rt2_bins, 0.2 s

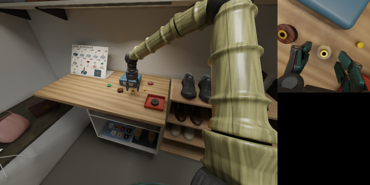R 754 -303 53, 0 -1 -100, -52 -85 1, 68. Head -27 36. Camera 128 -40 502, 72 -36 -59, -45 -89 0

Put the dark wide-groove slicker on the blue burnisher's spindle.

0 135 136 156 128 128 134 90 128 128
